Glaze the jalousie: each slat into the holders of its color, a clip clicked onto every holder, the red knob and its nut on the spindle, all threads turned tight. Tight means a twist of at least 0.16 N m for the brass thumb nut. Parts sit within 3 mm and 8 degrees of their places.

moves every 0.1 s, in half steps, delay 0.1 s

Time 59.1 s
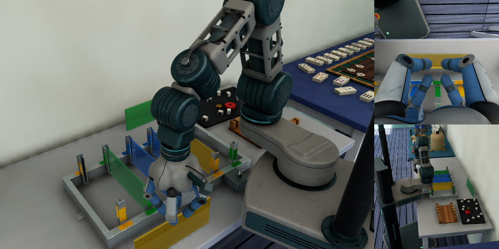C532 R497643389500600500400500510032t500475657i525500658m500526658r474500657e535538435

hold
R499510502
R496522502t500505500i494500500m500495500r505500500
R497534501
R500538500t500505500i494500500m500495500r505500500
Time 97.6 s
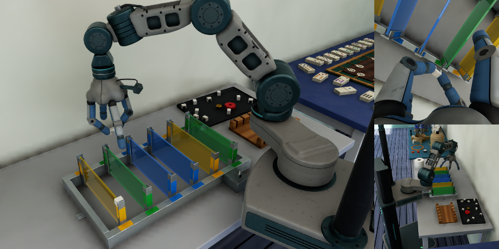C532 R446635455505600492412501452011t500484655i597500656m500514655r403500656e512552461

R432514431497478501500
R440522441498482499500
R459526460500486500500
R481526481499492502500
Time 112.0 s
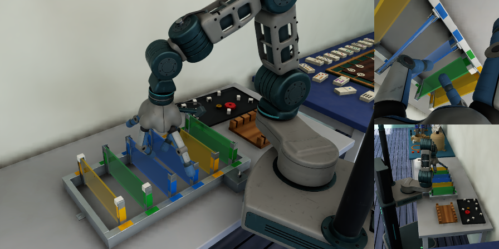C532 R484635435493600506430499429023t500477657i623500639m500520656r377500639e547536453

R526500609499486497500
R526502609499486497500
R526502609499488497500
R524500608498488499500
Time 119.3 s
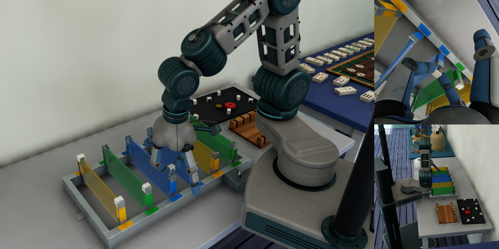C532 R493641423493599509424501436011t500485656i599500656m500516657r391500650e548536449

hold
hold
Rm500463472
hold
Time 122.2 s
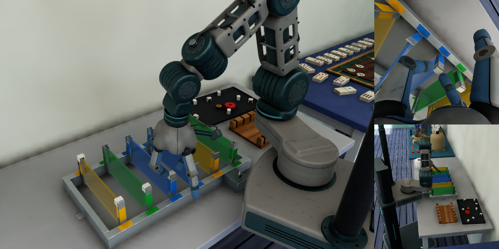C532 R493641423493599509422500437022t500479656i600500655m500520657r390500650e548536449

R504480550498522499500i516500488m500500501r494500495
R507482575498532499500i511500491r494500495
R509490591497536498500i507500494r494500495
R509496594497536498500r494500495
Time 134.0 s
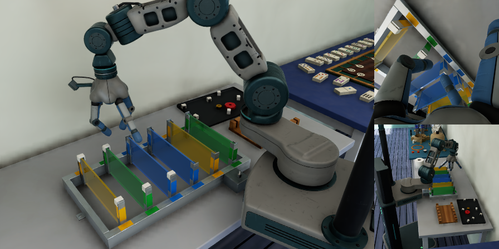C532 R451636462507600493572500570028t500477657i619500642m500524657r380500642e513546460

R559514590502480501500
R559514590502480501500
R561514591502480501500r499500499
R559514590502480501500e544500539
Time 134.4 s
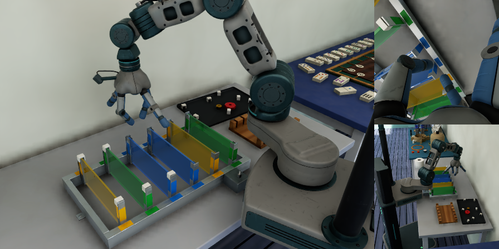C532 R464638481507600495561500580027t500477657i623500639m500523657r377500639e523543468

R560514588502480501500e541504540
R561514591502480501500
R560516588502480501500
R560516588502480501500
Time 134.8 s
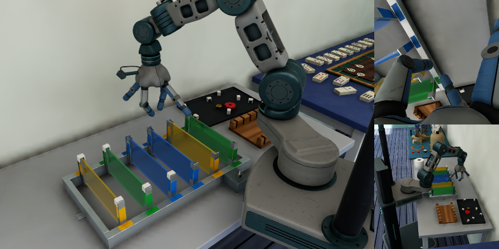C532 R478641500506600496548500588027t500477657i624500639m500523657r376500638e532543476

R559514590502480501500
R561514591502480501500
R559514590502480504500
R559516590502480504500
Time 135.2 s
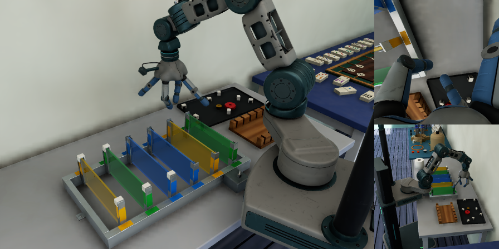C532 R491645519506600498534500594027t500477657i624500639m500523657r376500638e539544484

R561514591502480501500
R559514590502480501500
R560516588501480503500e533522545
R562516589501480503500e534526547
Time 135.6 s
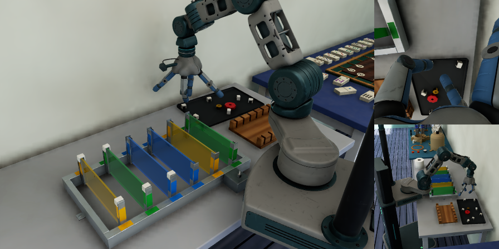C532 R504648538504600499520500598027t500477657i624500639m500523657r376500638e545547492

R561514591502480501500e530528545
R559514590502480501500
R559516590501480503500
R561516591501480503500
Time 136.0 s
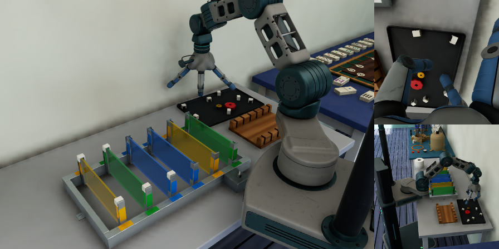C532 R517651557503600500504500600027t500477657i624500639m500523657r376500638e551553502

R559516587502480501500
R556518583502480501500
R553522581502482504500
R548528573501484503500
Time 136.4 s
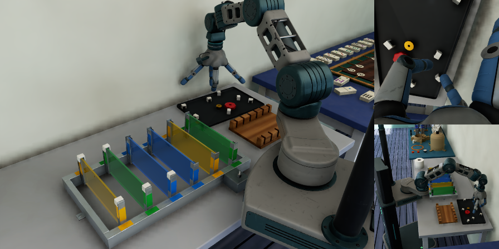C532 R530655575501600500490500599027t500477657i624500639m500523657r376500638e556562513

R533528552502488501500
R518526528502492501500
R507514511
R504504505
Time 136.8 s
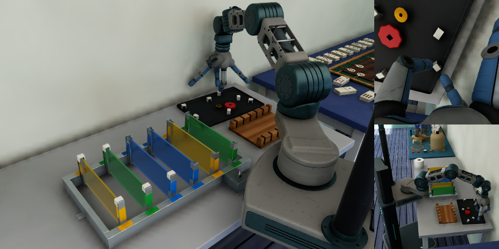C532 R536661584500600500482500598027t500477657i624500639m500523657r376500638e559571520

hold
hold
R498510496501498498500
R499518494501496498500
R500520493
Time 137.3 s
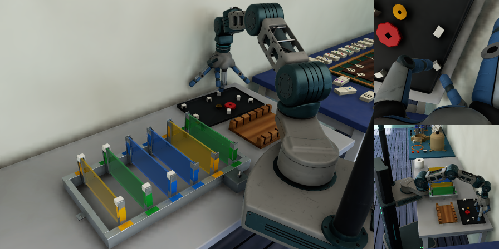C532 R536661585500600500481500598027t500477657i624500639m500523657r376500638e559571520

R503514492
R502510489
R501504487
R502504485
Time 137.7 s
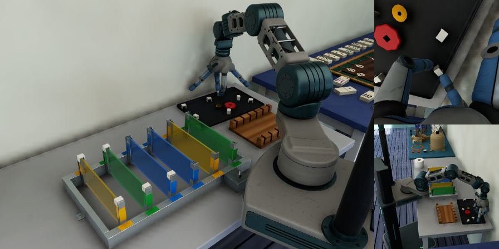C532 R537665583500600501480499598027t500477657i624500639m500523657r376500638e559571520

R502504485
R501506487
R502508489t500505500m500495500
R503506492
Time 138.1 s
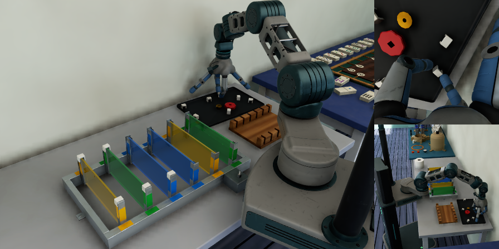C532 R537666580500600501480499598027t500477657i624500639m500523657r376500638e560569519

R502504494t500505500m500495500
Rt500505500m500495500
Rt500501500m500499500
R500500500t500510494i499500501m500483491r501500501
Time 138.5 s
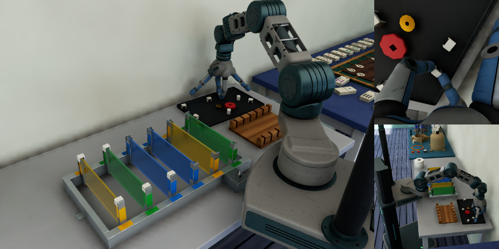C532 R537667579500600501480499598016t500483658i624500639m500518658r376500638e560568518

Rt500519488i495500504m500469480r505500504
R501492498t500522486i493500506m500466476r507500506
R501484498i493500506m500466476r507500506
R500486500t500521487i493500505m500465474r507500505
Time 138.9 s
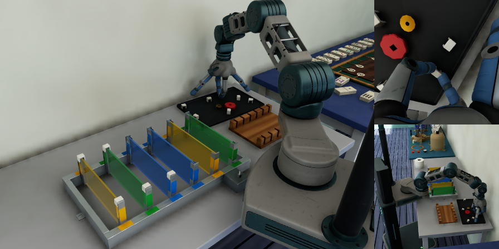C532 R537666578500600501480499598012t500485656i620500642m500516657r380500642e560568518

Rt500522486i493500505m500464473r507500505
Ri493500505r507500505
Ri493500505m500463472r507500505
R500498500i493500505r507500505
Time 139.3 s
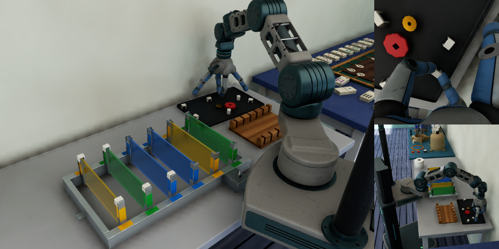C532 R537665579500600501480500598011t500485655i612500648m500516657r388500648e561567518

R498486499498498499500r506500504
R499472494498494499500i498500501r503500501e508492491
R495460473500486500500i501500499r500500499
R493454451500476500500r501500500
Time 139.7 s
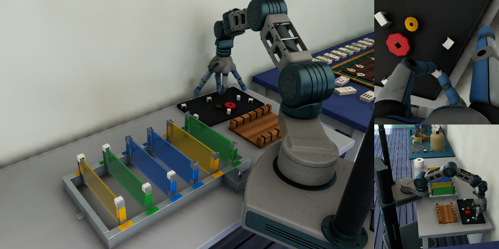C532 R537662578501600500478500598011t500485655i605500653m500516657r395500653e561566517

R485454431501468498500i499500501r505500502
R482458420501464498500i497500502r507500503
R485464412499464497500
R484466409499464497500i501500499r504500502
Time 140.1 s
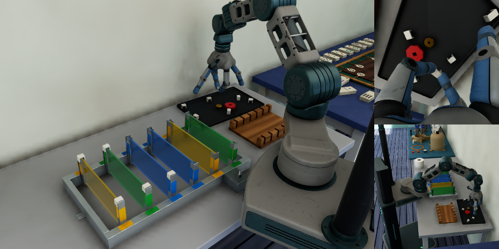C532 R534653565501600502457499590011t500485655i605500653m500516657r399500654e563554507

R481468410499464497500
R481470410499464497500i501500499
R484470409499464497500i498500501m500463471
R484470409499462497500
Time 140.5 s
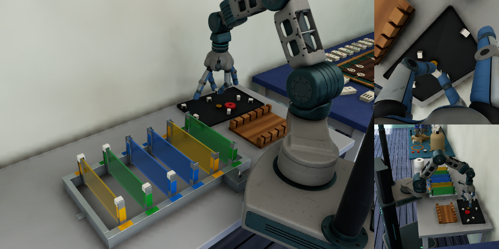C532 R530646546502600503435499576011t500485655i605500652m500516657r403500656e565544493

R482470408498462499500i496500502
R481470410500464500500
R481472410501464498500
R481476407499464497500i497500501m500462470
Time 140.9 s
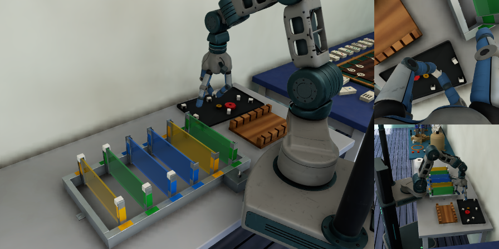C532 R527639527502600505417499555011t500485656i602500654m500516656r403500656e569537480

R481484407499464497500
R482490406500464500500i497500501
R482494406500462500500
R482496406501462498500
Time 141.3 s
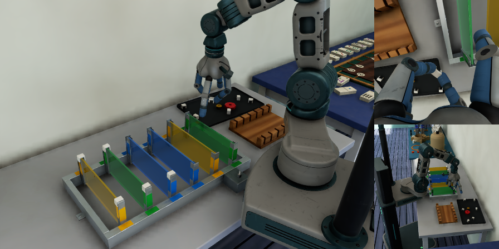C532 R522635507502600507405500531011t500485656i599500655m500516656r403500656e574534470

R482498406501464498500
R480498404500464500500
R482498406500464500500
R482498406500464500500
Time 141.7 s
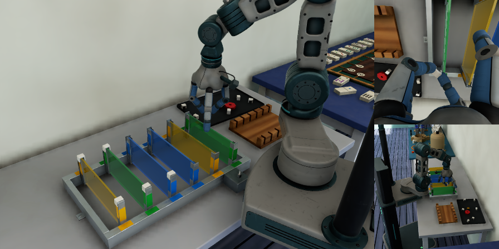C532 R518635487500600509400500504011t500485656i598500655m500516656r403500656e578532465

R482498406500464500500
R483500404500462500500
R482502406500462500500
R482504406501464498500e473500490
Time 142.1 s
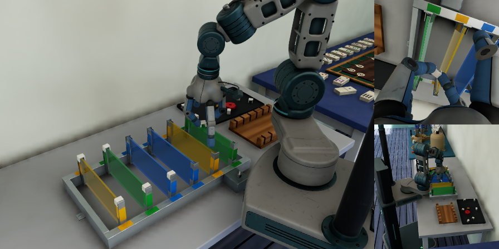C532 R514634466497600510403500477011t500485656i598500655m500516656r403500656e577532464

R482506408500464500500
R485510408500464500500
R482516413499464502500
R483522423499468502500
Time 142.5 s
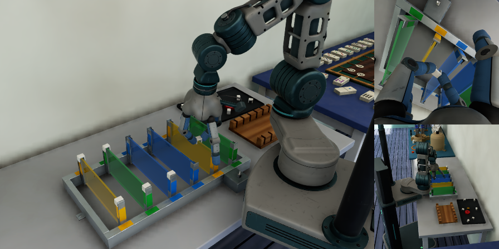C532 R510636447495599510413500451011t500485656i598500655m500516656r403500656e570532461

R492524450500476500500
R496524476500486500500
R499516494499494502500
R500506500499498502500
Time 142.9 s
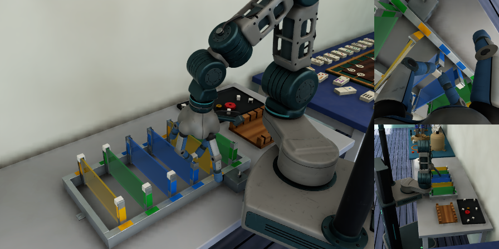C532 R507641435493599509423501436011t500485656i598500655m500516656r403500656e562533458

R502500501
hold
hold
R501502498500502500500
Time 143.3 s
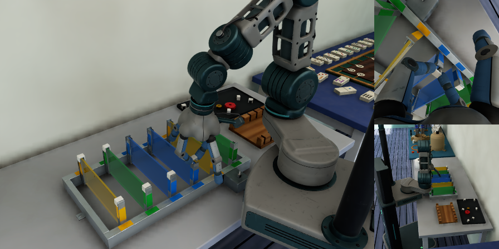C532 R507641435492599509423500436011t500485656i598500655m500516656r403500656e562533458

R501506498498504499500
R501508498
R500510500
R500512500
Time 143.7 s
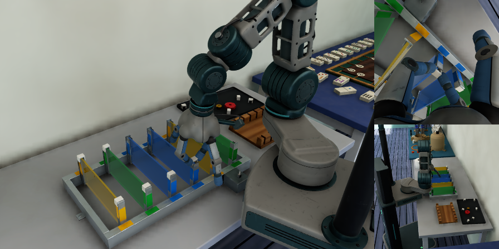C532 R508643435493599508422500437011t500485656i598500655m500516656r403500656e562533457

R500512500
R500510500
R500510500
R500512500
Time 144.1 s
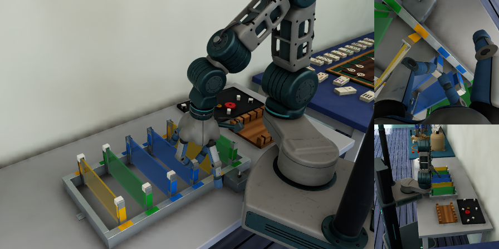C532 R508645435493599508422500437011t500485656i598500655m500515656r403500656e560533456

R500514500m500461469
hold
R500500500t500525484m500459466
hold
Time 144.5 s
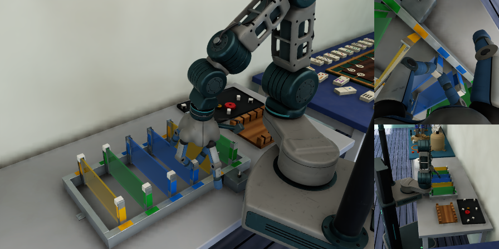C532 R508645435493599508422499437011t500485655i598500655m500515656r403500656e560533456

hold
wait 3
R502502501503500499500t500515492m500475484
Rt500501500m500497499
Rt500498500m500502500
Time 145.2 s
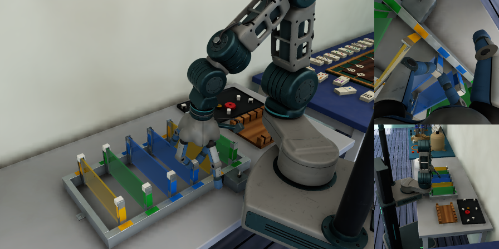C532 R508645435493599509422500437011t500485655i598500655m500515656r403500656e560533456

R502496501t500496500m500504500
R502478501t500493500i506500497m500507500r494500497
R501458503500502500500t500492501i514500492m500508500r486500492
R501458510500506500500i515500491r485500491
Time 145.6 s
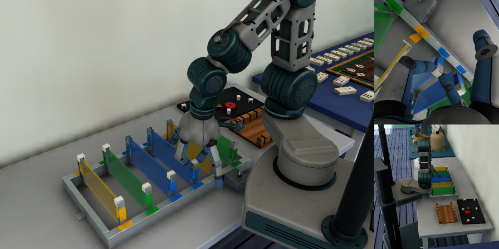C532 R508643435493599509422501437021t500480656i599500655m500520657r402500655e561533457

R503470525500512500500t500499501i521500485m500502501r478500485
R505482553498522499500t500506498i514500490m500489496r486500490
R509486579498532499500t500503501i511500492m500497501r489500491
R512492593499536497500t500506498i503500498m500490496r497500497
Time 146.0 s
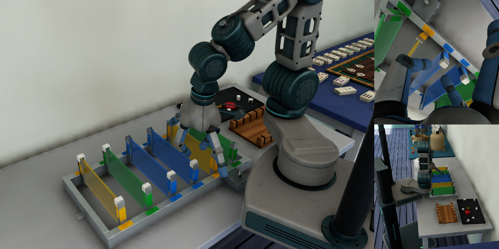C532 R509636441494599509417500444027t500477657i620500642m500523657r381500642e567532461

R510496596498538499500t500515492i496500504m500478487r504500503
R509500598498538499500t500503499i499500500m500495498r499500500
R511502599500538500500t500506498i498500502m500491496r503500503
R511504599500536500500t500490506i503500497m500515509r496500497
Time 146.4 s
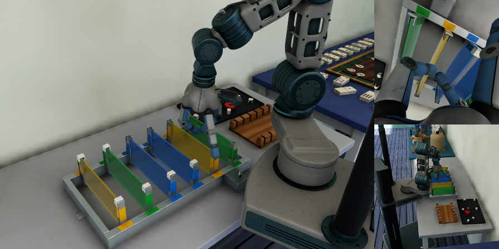C532 R511635461497600508405500469000t500488652i621500641m500507649r380500641e574532463

R509502598498536499500i503500497m500513507
R511502599498538499500
R512504597500538500500
R512504597500538500500
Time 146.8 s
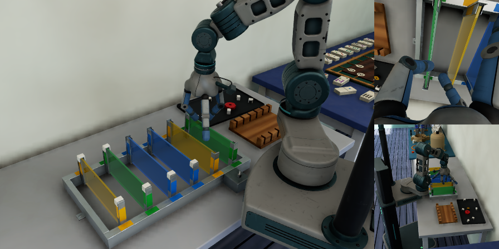C532 R514636482501600507400501496021t500479657i623500639m500519657r376500639e574533465

R509504598500536500500
R511504599500536500500
R511506599499538502500
R511506599499538502500
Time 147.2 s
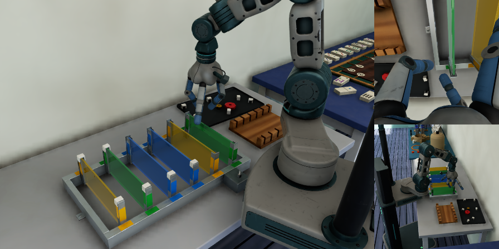C532 R517637503503600505403501523024t500479658i624500638m500521658r376500638e569534470

R511508599499538502500e484520547
R510510596500536500500
R512512597502536501500
R508520595501538503500
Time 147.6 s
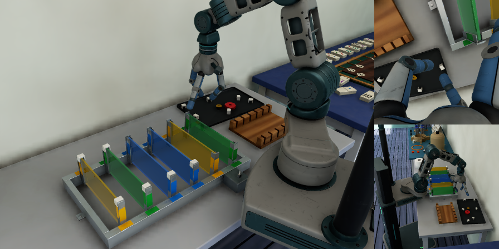C532 R519639524503600503413501549024t500479658i624500638m500521658r376500638e565538481

R509528594501538503500
R510534592499536502500
R509538591499536502500
R510542589501536503500
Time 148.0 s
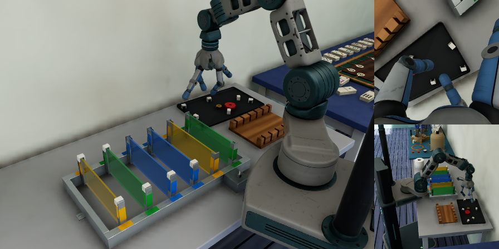C532 R522644544502600501430501571024t500479658i624500638m500521658r376500638e560545494

R509546586502536501500
R509548584502536501500
R507548575501534503500
R505542553501526503500
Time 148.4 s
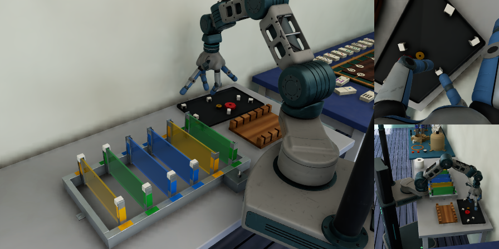C532 R524654563502600499452502588024t500479658i624500638m500521658r376500638e556556507

R502532530502518501500
R498516511
hold
R500498500502500501500
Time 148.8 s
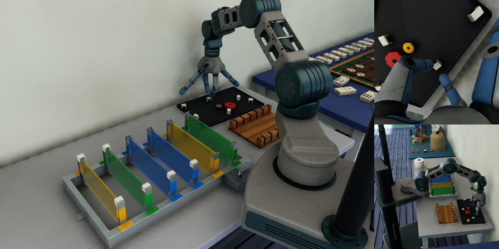C532 R525661570501600499465501594024t500479658i624500638m500521658r376500638e554563513

hold
R498502499
R499508497500502500500
R498514496502502501500e504508500
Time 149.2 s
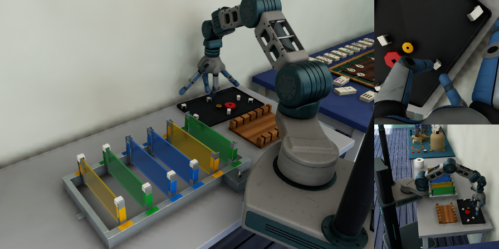C532 R525661570500600500465501594024t500479658i624500638m500521658r376500638e554563513

R497520498
R498524499t500505500m500495500
R500524500
R500518500t500506500m500494500
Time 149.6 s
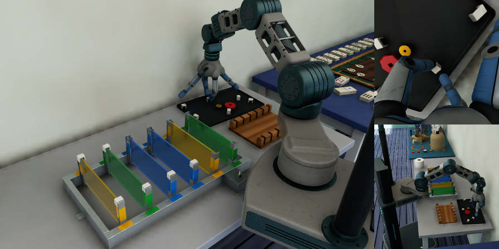C532 R525665570500600500466500594022t500479658i624500638m500521658r376500638e555565514

R501508498t500502499m500498499
Rt500505498i499500501m500493497r501500501
R500502500t500508496i496500504m500488494r504500504
Rt500509496i493500506m500486493r507500506
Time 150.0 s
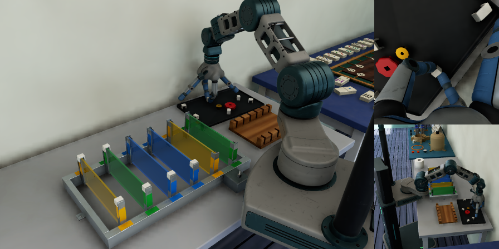C532 R525667570500600500466500594012t500485657i624500638m500516657r376500638e554566514

Ri493500506r507500506
R500496500i493500506r507500506
R498486499i493500505r507500505
R498472496i493500505r507500505
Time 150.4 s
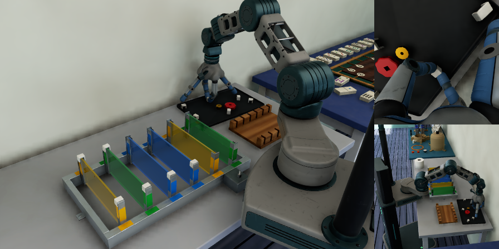C532 R525667570500600500466500594009t500486657i616500645m500514657r383500645e554566514

R488464478i494500504r506500504
R474464455i493500504r507500505
R460478432
R454496419i494500503
